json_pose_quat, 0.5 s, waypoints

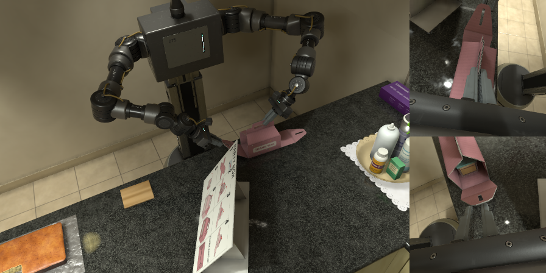R 548 -25 104, 11 69 -72, 99 -16 0, 14. L 557 190 141, -2 -71 -71, -100 3 0, 3. Camera 1531 -329 1217, -67 17 -72, 34 93 -10
{"right": {"position": [0.548, -0.025, 0.104], "rotation": [0.245, -0.706, -0.600, -0.285], "gripper": 0.014}, "left": {"position": [0.557, 0.190, 0.141], "rotation": [0.275, 0.644, -0.663, 0.265], "gripper": 0.003}}

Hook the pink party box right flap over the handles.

{"right": {"position": [0.554, 0.067, 0.142], "rotation": [0.266, -0.665, -0.641, -0.276]}, "left": {"position": [0.557, 0.191, 0.139], "rotation": [0.274, 0.644, -0.663, 0.263], "gripper": 0.005}}
